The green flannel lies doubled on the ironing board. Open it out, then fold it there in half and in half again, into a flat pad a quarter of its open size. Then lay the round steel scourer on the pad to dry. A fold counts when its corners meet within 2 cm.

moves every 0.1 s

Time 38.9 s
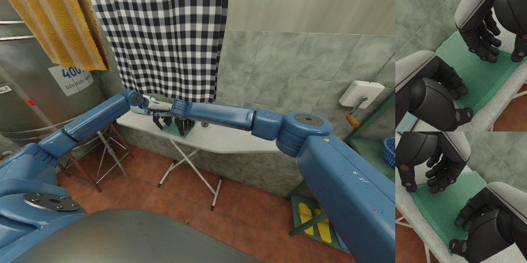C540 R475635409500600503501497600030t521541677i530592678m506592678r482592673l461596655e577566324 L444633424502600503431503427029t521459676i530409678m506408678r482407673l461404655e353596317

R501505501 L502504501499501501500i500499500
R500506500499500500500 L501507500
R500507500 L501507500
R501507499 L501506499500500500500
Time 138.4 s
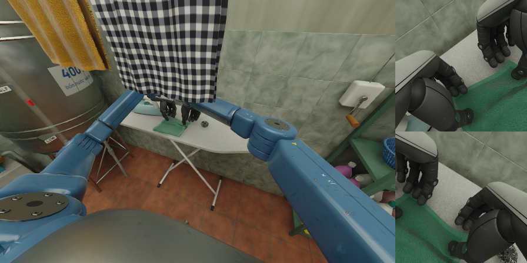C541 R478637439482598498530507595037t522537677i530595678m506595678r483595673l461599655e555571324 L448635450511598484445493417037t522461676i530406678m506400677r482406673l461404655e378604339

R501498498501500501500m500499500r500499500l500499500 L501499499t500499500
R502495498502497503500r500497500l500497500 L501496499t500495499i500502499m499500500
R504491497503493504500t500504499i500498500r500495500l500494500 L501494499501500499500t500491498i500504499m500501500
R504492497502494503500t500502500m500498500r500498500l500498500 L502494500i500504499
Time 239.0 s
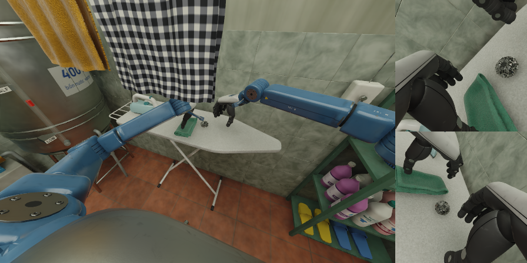C540 R535618416494599508442490581080t521516677i530617678m506617678r482618673l461621655e629554303 L479624430479593531470524408118t521504677i530364678m506364678r482363673l462366652e384608341

L488506506
L492506504
L497507502
L500507499e500501499
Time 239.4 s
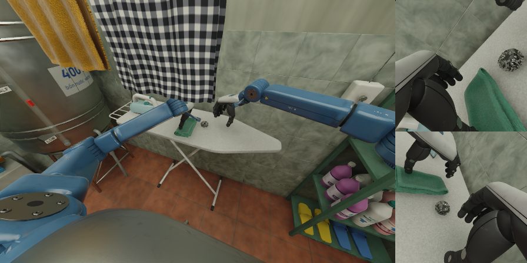C540 R536618416494599508442490581080t521516677i530617678m506617678r482618673l461621655e630554303 L476628432479593531471524407118t521504677i530364678m506364678r482363673l462366652e381608339

L499504497
L497500496
L496499495
L497498495
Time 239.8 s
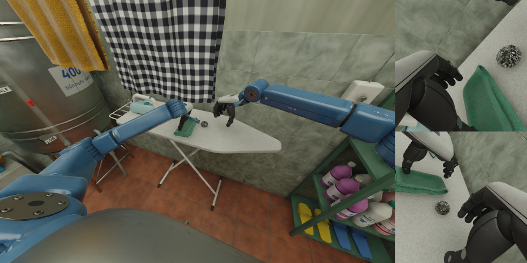C540 R536618416494599508442490581080t521516677i530617678m506617678r482618673l461621655e629554303 L475629431479593531471524408118t521504677i530364678m506364678r482363673l462366652e379608338

L497498495
L497499496
L498499497
L499497498
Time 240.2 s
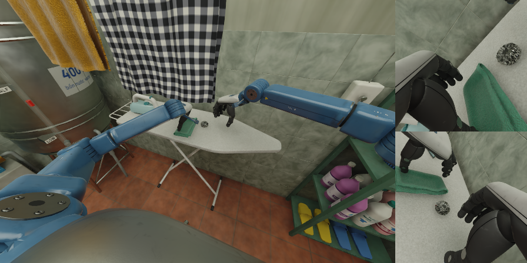C540 R536618416494599508442490581080t521516677i530617678m506617678r482618673l461621655e630554303 L473629430479593531471524408118t521504677i530364678m506364678r482363673l462366652e378607337

L500491498
L501484499t500500499
L501480499
L501481499
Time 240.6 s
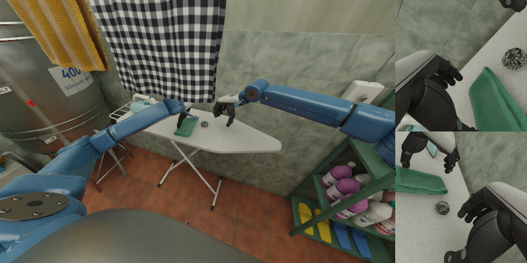C540 R536618416494599508442490581080t521516677i530617678m506617678r482618673l461621655e630554303 L473623430479593531471524408118t521503676i530364678m506364678r482363673l462366652e378606339

L500488498
Lt500500501
hold
hold
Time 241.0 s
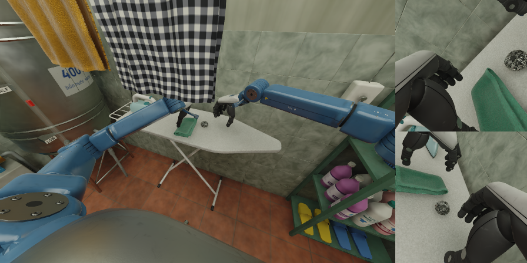C540 R536618416494599508442490581080t521516677i530617678m506617678r482618673l461621655e630554303 L473621430479593531471524408118t521504677i530364678m506364678r482363673l462366652e378605339

L501499498499503500500
L501499496498506500500
L500500494497511500500
L500500492496515500500
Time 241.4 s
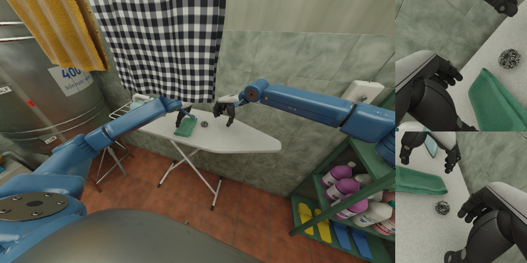C540 R535618416494599508442490581080t521516677i530617678m506617678r482618673l461621655e629554303 L474622429482594530459521411118t521503677i530364678m506364678r482363673l462366652e375603338

L499501492495516500500
L499501492495517500500
L500501491495517500500
L500501491495517500500
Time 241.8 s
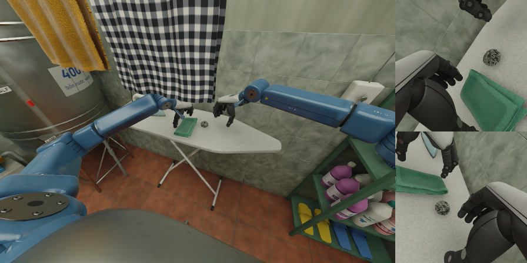C540 R536618416494599508442490581080t521516677i530617678m506617678r482618673l461621655e630554303 L474623425488596527438514423118t521503677i530364678m506364678r482363673l462366652e368598335

L500501492495517499500
L500501492494517499500
L500501492494517500500
L500501492495517500500
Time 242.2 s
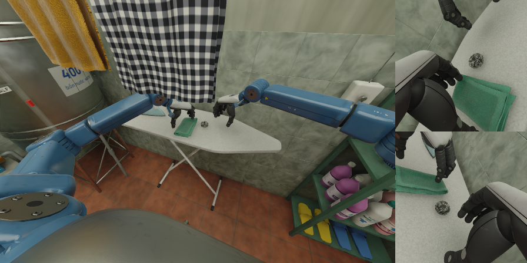C540 R536618416494599508442490581080t521516677i530617678m506617678r482618673l461621655e630554303 L474624422493597522420508441118t521503677i530364678m506364678r482363673l462366652e364593333

L500501492495517499500
L499501492494517500500
L500500492494517500500
L501501492494517500500
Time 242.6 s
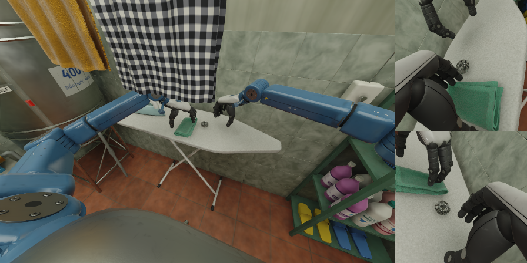C540 R536618416494599508442490581080t521516677i530617678m506617678r482618673l461621655e630554303 L474625419498599516407504463118t521503677i530364678m506364678r482363673l462366652e364592333

L501502492494517500500
L501502492494517500500
L501501492495517500500
L501501492495517501500
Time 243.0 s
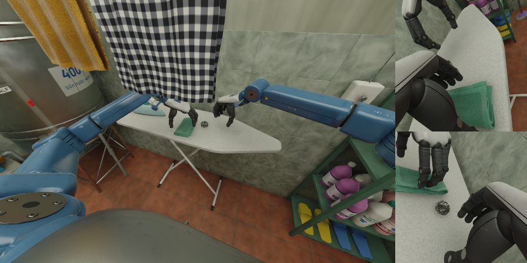C540 R536618416494599508442490581080t521516677i530617678m506617678r482618673l461621655e630554303 L474626416501600509401502485118t521503677i530364678m506364678r482363673l462366652e367593336

L501501492494517501500
L501501493494517501500e519503515
L502501494494516501500
L501502494495516501500
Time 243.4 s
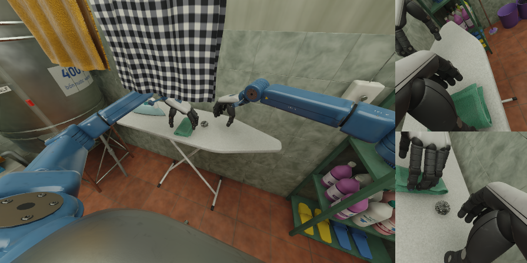C540 R536618416494599508442490581080t521516677i530617678m506617678r482618673l461621655e630554303 L475626413502600500401502513118t521503677i530364678m506364678r482363673l462366652e373593341

L501504493495514501500
L501506494496511501500
L501511496498506501500
L501516497
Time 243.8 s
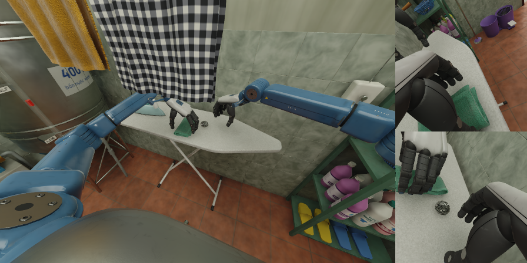C541 R536618416494599508442490581080t521516677i530617678m506617678r482618673l461621655e630554303 L475631411501600496404502527118t521503677i530364678m506364678r482363673l462366652e378595344

L500517497
L500515497
L501508498
L501502499
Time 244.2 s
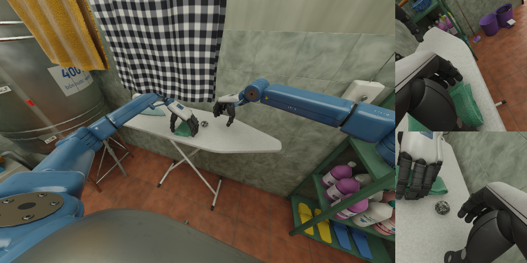C541 R536618416494599508442490581080t521516677i530617678m506617678r482618673l461621655e630554303 L475636410500600496404502527118t521503677i530364678m506364678r482363673l462366652e378598343

hold
hold
L501499498i500501500m500501500r500501500l499497499
L501499498500500501500t500497500i500503500m500503500r500503500l499499500
L500499498500501501500i500504500m500504500r500504500
